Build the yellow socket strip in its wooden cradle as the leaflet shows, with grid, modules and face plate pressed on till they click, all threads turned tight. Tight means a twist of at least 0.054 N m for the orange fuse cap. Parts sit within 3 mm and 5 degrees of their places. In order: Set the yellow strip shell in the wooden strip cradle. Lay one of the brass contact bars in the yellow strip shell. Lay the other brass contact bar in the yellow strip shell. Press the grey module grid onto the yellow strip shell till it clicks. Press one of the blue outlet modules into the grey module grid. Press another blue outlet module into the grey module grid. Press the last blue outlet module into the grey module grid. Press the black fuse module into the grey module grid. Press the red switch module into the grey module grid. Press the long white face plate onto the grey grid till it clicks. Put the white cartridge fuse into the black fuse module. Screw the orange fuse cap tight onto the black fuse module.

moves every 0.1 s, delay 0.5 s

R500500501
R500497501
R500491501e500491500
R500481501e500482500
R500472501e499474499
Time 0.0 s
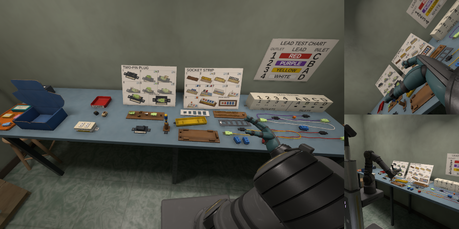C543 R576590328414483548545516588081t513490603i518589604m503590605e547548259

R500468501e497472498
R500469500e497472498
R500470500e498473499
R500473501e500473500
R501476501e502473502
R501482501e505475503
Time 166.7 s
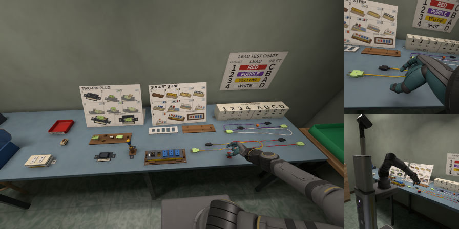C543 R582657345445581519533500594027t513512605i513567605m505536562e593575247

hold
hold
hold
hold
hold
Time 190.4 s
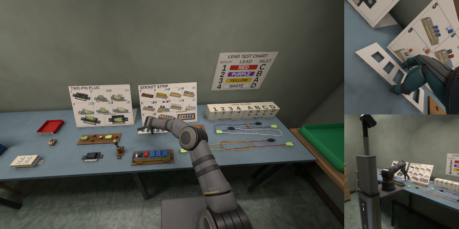C543 R466677402500600500493500600052t513508604i518573606m503574605e523599325

R508490438
R509496434
R509499432
R509501432
R508502435
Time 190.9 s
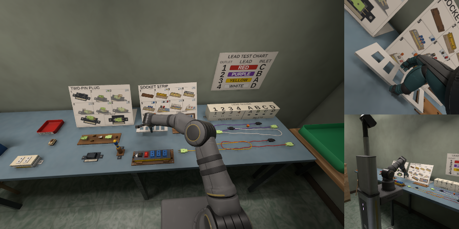C543 R468664390500600500493500600052t513508604i518573606m503574605e528583320

R507504441
R506505455
R504506469
R503504484
hold
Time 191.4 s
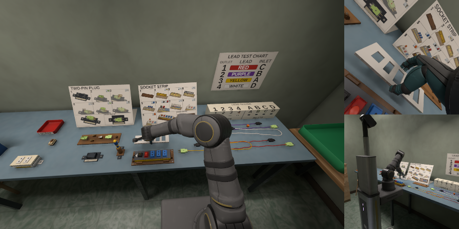C543 R471663363500600501494499600052t513508604i518573606m503574605e530568308

hold
hold
hold
hold
hold
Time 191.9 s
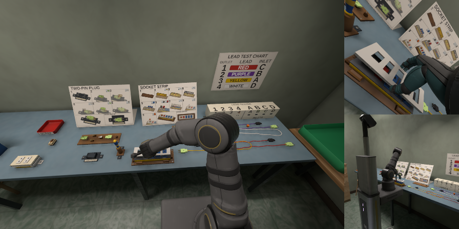C543 R472665351500600500494500600052t513508604i518573606m503574605e530564304

hold
R500503500
R500506499501499500500
R500508499
R501508499
R501506499
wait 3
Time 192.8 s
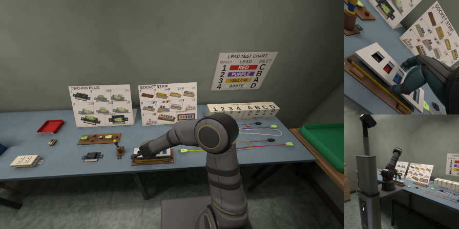C543 R472666350500600501493499600052t513508604i518573606m503574605e529564304

hold
hold
hold
hold
R501501501
R501502501
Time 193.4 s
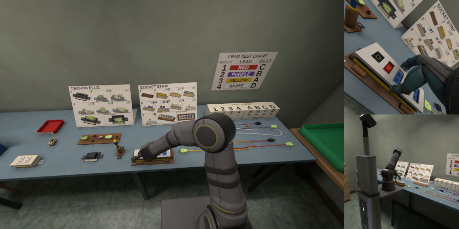C543 R472668350500600501493499600052t513508604i518573606m503574605e529565305

R501504501
R500504500
R500504500
hold
R501501500
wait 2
Rt500513499i499492500m500495500
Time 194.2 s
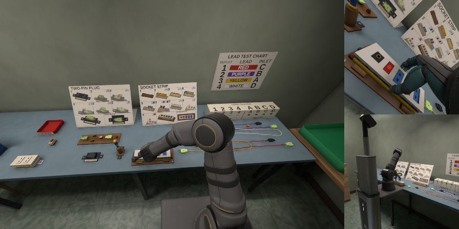C543 R472669350500600501493499600052t513508604i518573606m503574605e528566306

Rt499500500i500500501m500499500
Rt500499500i500501500m500501500
Rt500499500i500501500m500502500
Rt500499500i500502500m500502500
Rt500498500i500503500m500503500
Rt500491500i500507500m500506500
Rt500493500i500505500m500504500
Rt500495500i500502500m500501500
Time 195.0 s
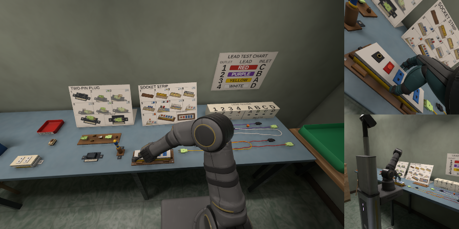C543 R472670350500600501493499600057t512506604i518576606m503576605e528566306

Rt500499500i500498500
R500498500i500497499
R500494500t500501500
R501491500
R501489500
R501490500
hold
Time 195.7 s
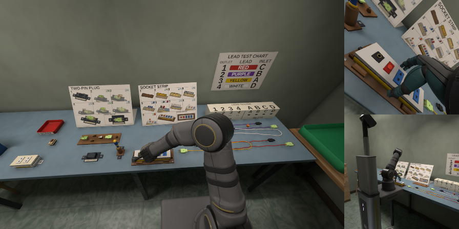C543 R472670350500600501493499600068t512499605i518579606m503579606e528566306

hold
hold
hold
Rt500505500i500493500m500495500
Rt500511500i500488500m500489500
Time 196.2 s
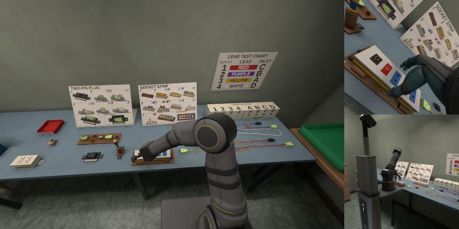C543 R472666350500600501493499600067t512500605i518578605m503579606e529564304

Rt500512500i500488500m500488500
Rt500510500i500494500m500490500
Rt500503500i500496500
Rt500499500i500499500m500499500
Rt501510499i500492499m500496499
Rt500501500i500499500m500499500
R501501501t501508499i500495500m500496499
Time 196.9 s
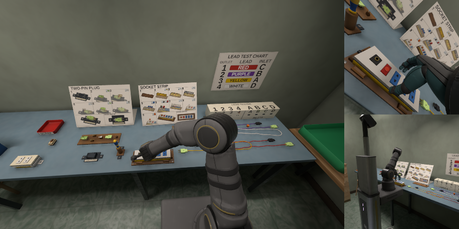C543 R472666350500600501493499600044t513511605i518567605m503568606e529564304

R500503502t500497500i500503501m500501500
R500506502499501500500
R500510502
R501512501
R501514500
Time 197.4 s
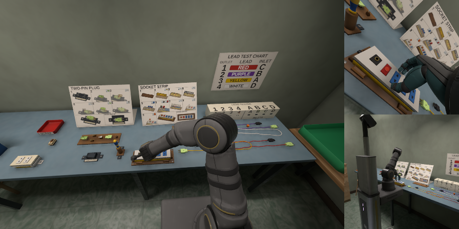C543 R472666350500600501493499600035t513516604i518562605m503564605e529564304

R501517500i500502500
R501517500
R501516500i500503500
R499501502500500500500m500501501
Ri500504501
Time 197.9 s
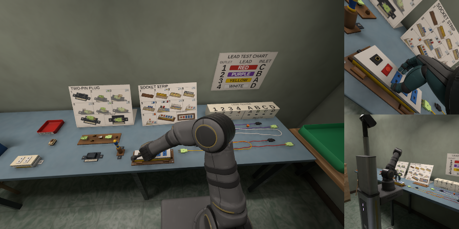C543 R472668351500600501494499600038t513514604i518563605m503565605e528566306

Rt500501501
Rm500502501
Rm500502501
R501501501t501502501
R501500501t502502501i500499500
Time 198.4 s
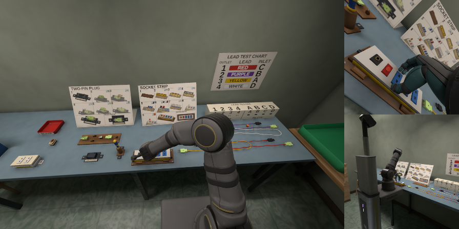C543 R470667348499600500493500600039t512512604i517564605m503564605e527564303

R501499500m500502500
R501497500t502502500i500498500
R501492500
R502486500500500499500t501501499m500499499
R503481499t500499500m500499500
R502482499t499499500m500499500
hold
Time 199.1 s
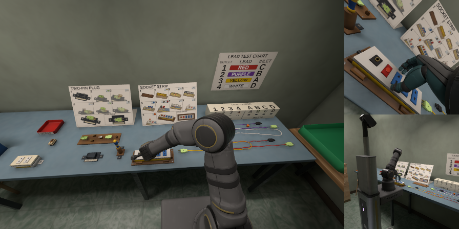C543 R472668351499600500493500600040t513514605i517566606m503566606e528565305

R501494500
hold
hold
hold
hold
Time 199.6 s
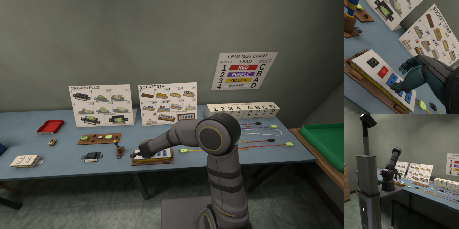C543 R472662350500600501493499600039t513514605i517565606m503565605e530562301

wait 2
Rt500499500i500501500m500499500
Rt500494500i499507501m500491496
Rt500486500i498516500m501478483
Rt500479499i496521498m501473466
Rt500481498i496517497m501482466
Rm501493475
hold
Rm501499495
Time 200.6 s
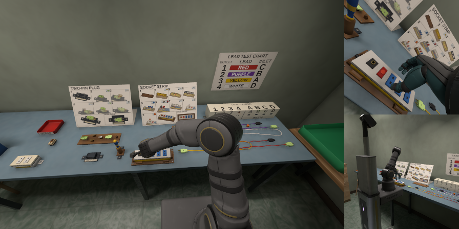C543 R472661350500600501493500600042t513509605i517572607m504555600e530562301

Rm500499497
hold
Rm500500499
R503500502t500508501i500491501
R508499506t500513501i500485501
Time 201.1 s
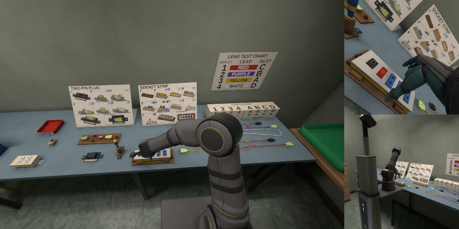C543 R472661350500600501493500600060t512490603i513589604m505537564e530562301

R517498512t500515501i500484501
R531497521t500512500i500486500
R543497530t500512500i500486500
R552498537499500500500t500513500i500487500
R556499540t500512500i500488500
R559499541t500510500i500496500
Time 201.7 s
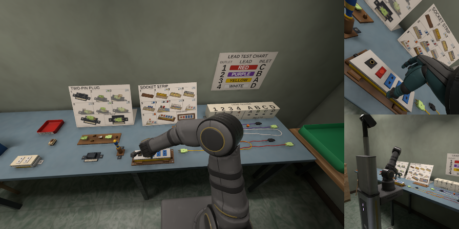C543 R475661353500600500493500600039t513503605i513574605m505537562e531561301

R559499541t500509500i500496500
R559500541t500500499
R559500541t501510497i502486497m500500498
R559500541t500502500i500498500m499500500
R559500541t501511498i501492498m500500499
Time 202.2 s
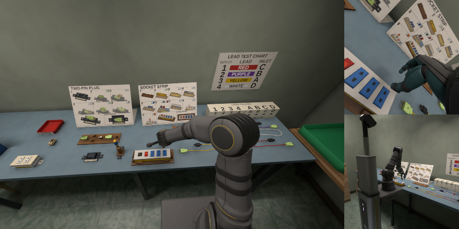C543 R494660366500600499493501600017t513518605i513558605m505537562e539560300

R559499541t500496501i499505501m500500501
R559499541t500502500i500498500
R559499541t499496501i499504501
R558500540
R557501539i499503501
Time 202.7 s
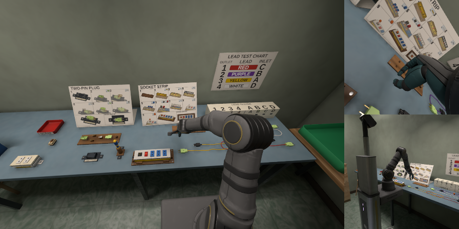C543 R517661383500600499493501600005t513526604i514551604m505536562e549563303

R553505537
R545512531
R535518524
R523520515
R514517509
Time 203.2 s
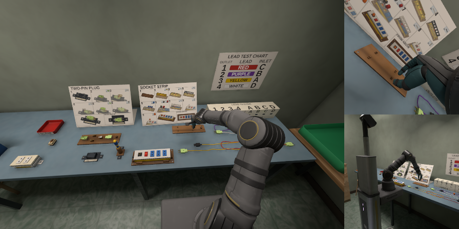C543 R541661399500600499493501600008t513525604i513553605m505537562e565575308

hold
hold
hold
R500500500
hold
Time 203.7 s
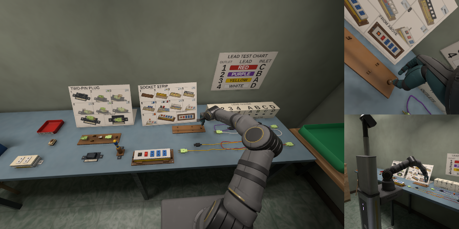C543 R555667409500600499493501600009t513524604i513554606m505537562e573588313

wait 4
R500503500
R500506500
R500511500
R500513500
R500512500
R500509499
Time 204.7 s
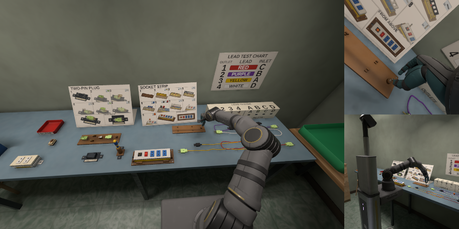C543 R555668409500600500493500600009t513524604i513554606m505537562e573588313

hold
R500501500
hold
hold
hold
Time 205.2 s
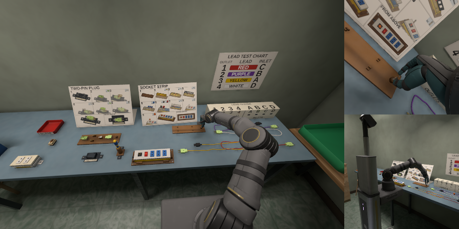C543 R555673409500600500493500600009t513524604i513554606m505537562e573590315

hold
R500500500
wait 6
Rt500504500i501494500
hold
Rt500504500i501494500
Rt500504500i501494500
Ri500494500
Rt500504500i501494499
Rt500499500i500497499
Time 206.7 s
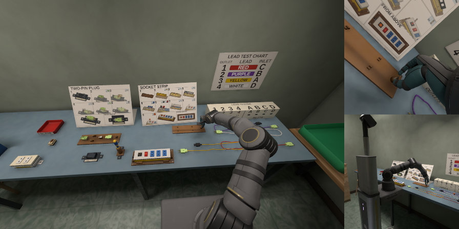C543 R555673409500600500493500600006t513526604i513552606m505537562e573591315

Rt500504499i501494498m500500499
Rt501509497i501492497m500500497
hold
Ri501492497m500500497
Rm500500497
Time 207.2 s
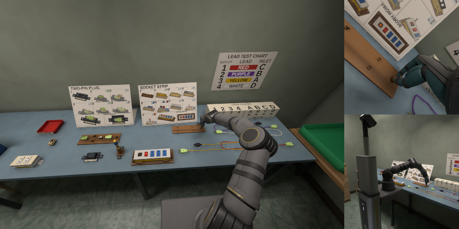C543 R555673409500600500493500600000t513529605i514545606m505537562e573591315

hold
Rm500500497
hold
hold
R500498500m500500498
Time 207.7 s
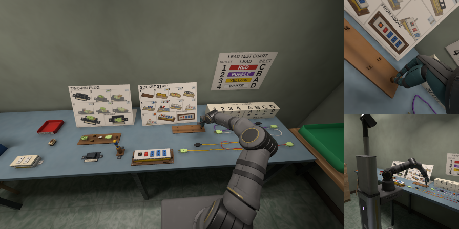C543 R555673409500600500493500600000t513530604i514544605m505537558e573591315

R500494500
R498486498
R494476496m500501498
R487466492
R478459487
R466464480
R456474474e477462486
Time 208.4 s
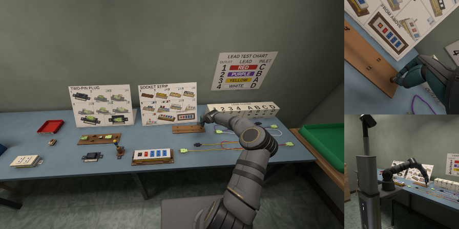C543 R555672409500600500493500600000t513530604i514544605m505537554e573590314

R448486470e469463488
R444494467
R442498465
R441500464
R441500464
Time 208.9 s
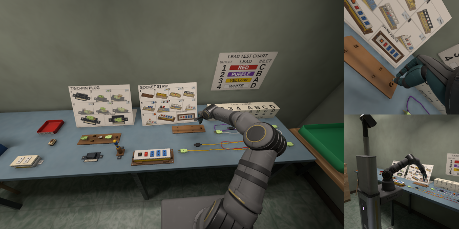C543 R545658403500600500493500600000t513530604i514544605m505538553e569578309

R441500465
R441500465
R441500465
R440500465
R440499465
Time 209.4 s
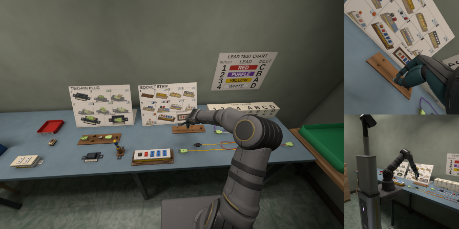C543 R519657388500600500493500600000t513530604i514544605m505538553e554566305

R440500465
R441500464
R441500464
R441499464500499500500
R441500465
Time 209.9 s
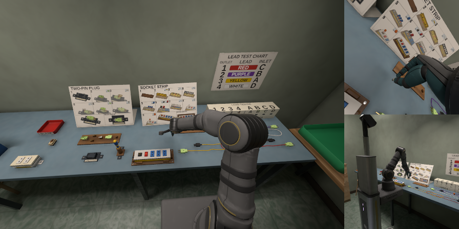C543 R497657375500600500493500600000t513530604i514544605m505538553e542562302

R442501466
R447505469
R456508474
R470511481
R482511489
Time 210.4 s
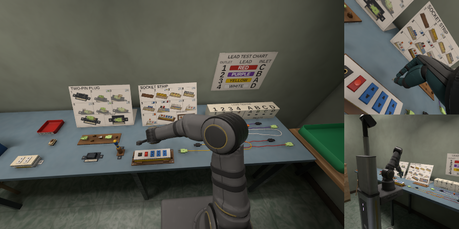C543 R470657359501600500493500600000t513530604i514544605m505538553e531563303

R492508495
hold
hold
R501500500
R501500500
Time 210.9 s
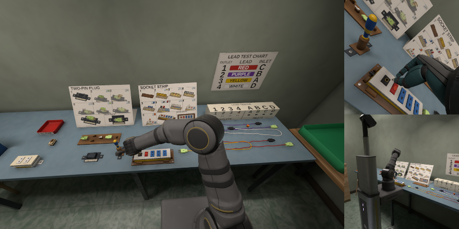C543 R456660350501600500493500600000t513530604i514544605m505538553e522568306

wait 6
R501501501
R501502501
R501503501
R500503501
hold
R501502501
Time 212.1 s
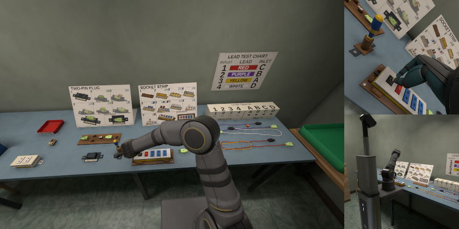C543 R455661350500600500493500600000t513530604i514544605m505538553e521569306

hold
R501501500
hold
hold
hold
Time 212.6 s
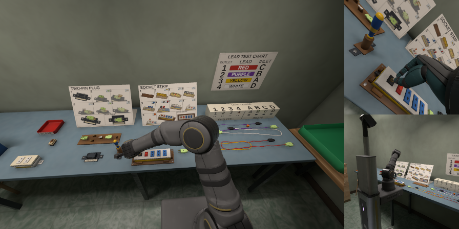C543 R455663350500600500493500600000t513530604i514544605m505538553e520569307

R501501501t501509497i501493498
R501503500
R501506500
R501508500
R501508500
R501507501
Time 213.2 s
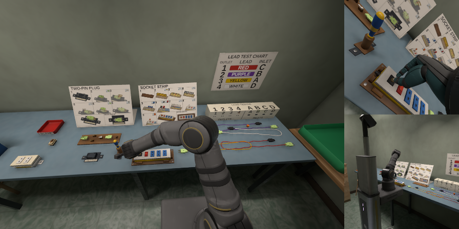C543 R455663350500600500493500600000t513530604i514544605m505538553e520569307

hold
hold
hold
R501500500
hold
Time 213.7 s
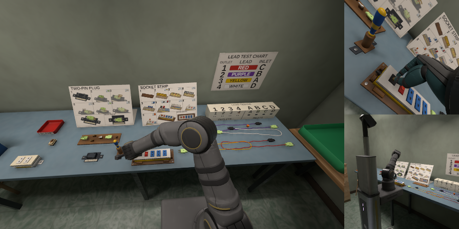C543 R455666350501600500493500600000t513531604i514545606m505538553e519571308

hold
Rt500504499i501496499
Rt500499500i500499500
Ri500501500
Rt500498500i500502500
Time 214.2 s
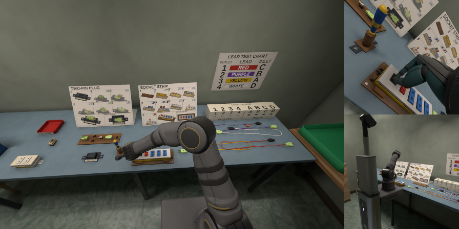C543 R455667350500600500493500600000t513531604i514545606m505538553e519571308

Rt500498500
Rt500498500i499504500
Rt500493500i498514499m500499503
Rt500493500i498515498m500500505
Rt500495500i499510498m500499504
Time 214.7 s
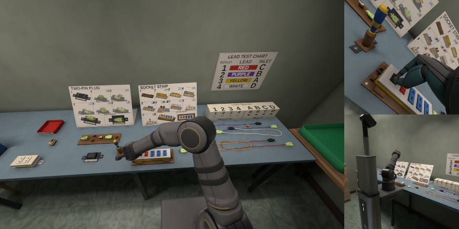C543 R455667350500600500493500600000t513529604i514545606m505538553e519571308

Rt500499500i500503499m500500506
R501498500t500502500i500499501
R501495500i500498501m500500504
R501490500t500502500
R501485501
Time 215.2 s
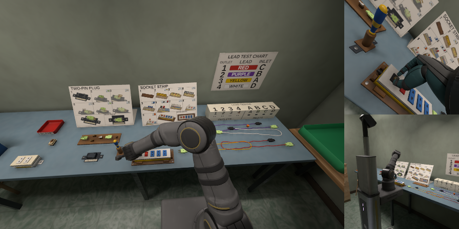C543 R455667350500600500493500600012t512522604i513555605m505537556e519571308

R501483501m500500501
R501485501
R501489500
hold
hold
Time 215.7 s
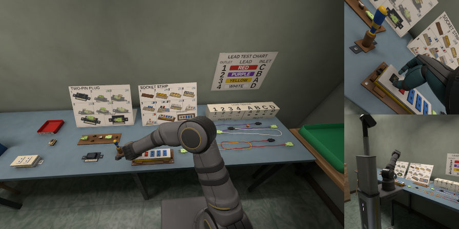C543 R455665350500600500493500600011t512523604i513556606m505537561e520570307

hold
hold
R501492501t500495500i500505500
R501484501
R501470501
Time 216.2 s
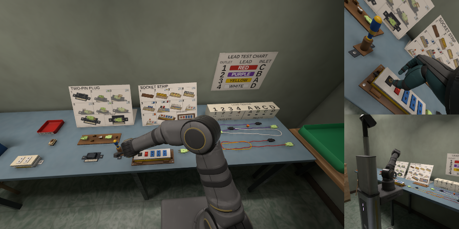C543 R455660350500600500493500600010t512523604i513556606m505537562e521568306

R501461500
R500461500
R500468500499500500500
R501481501
R501490501
hold
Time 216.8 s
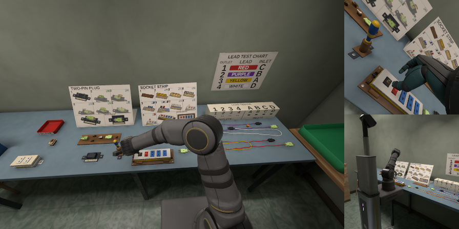C543 R455653350500600500493500600017t512519604i513560606m505537562e523565303

hold
hold
hold
R502499505501500501500
R507497517505500501500
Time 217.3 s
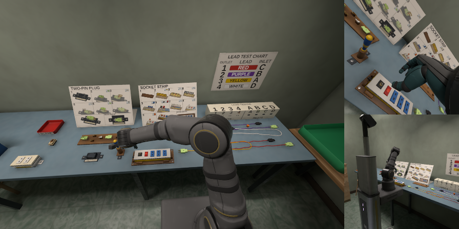C543 R455645350500600499493501600017t512519604i513560606m505537562e525562300

R515493536510499502500
R526489555515498502500
R538484572519497502500e517499503
R552481582522495501500e522499504
R567480585523492498500
R581481581522489493500
R596486570518487488500
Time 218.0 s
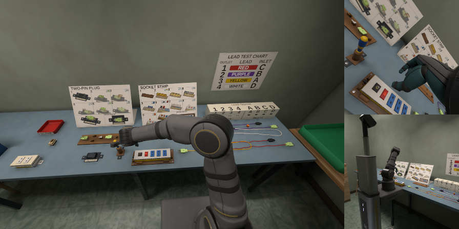C543 R457643357499600506492494600017t512519604i513560606m505537562e527562300

R607494556511486485500e529497496
R609504539501486488500e529498496
R601512520490487495500e527500497
R591517503481490500500e526502499
R583519489477494503500e523502499
